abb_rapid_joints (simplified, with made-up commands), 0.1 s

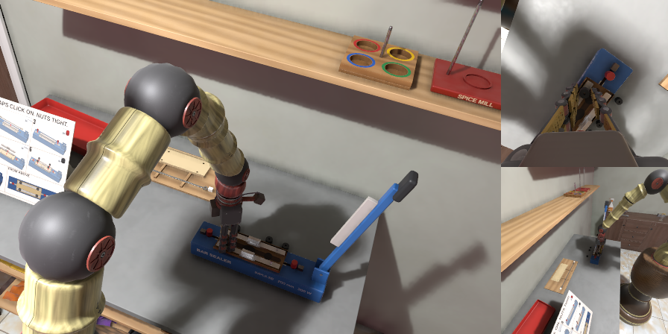R joints 3 20 36 93 0 31 -132, 567 -24 98, -1 0 -100, 77 63 -1, 27. Torso joints 258. Base. Camera -121 -322 1081, 69 25 -68, 42 -90 9
MoveAbsJ [2.6,19.7,36.1,93.0,-0.2,31.2,-131.7], v10, fine, tool0;
g_MoveTo 27.3;
Set_torso [257.7];
Set_base [0.0,0.0,0.0];

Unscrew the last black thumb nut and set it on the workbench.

MoveAbsJ [2.7,19.5,36.4,93.1,0.1,30.6,-100.0], v20, fine, tool0;
Set_base [0.1,-0.1,0.0];
